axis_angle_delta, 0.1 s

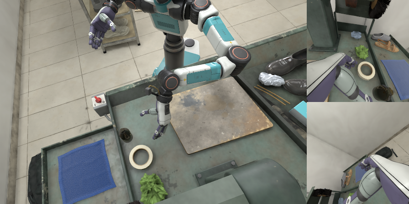R 549 -66 402, 74 67 -10, 60 -71 -38, 93, tips 15 -10 122, 21 103 119, 4 105 123, -13 105 119, -28 101 98. L 739 212 162, 44 -56 -71, -54 -79 29, 93, tips 15 10 122, 21 -103 119, 4 -105 123, -13 -106 119, -28 -102 98. Camera 952 431 904, -38 -30 -87, -45 89 -11

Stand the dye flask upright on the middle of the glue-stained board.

right position: 0.0 0.0 0.0; rotation: -0.18 0.10 0.98 0.1
left position: 1.2 -3.8 -1.3; rotation: 0.87 -0.07 -0.48 9.3
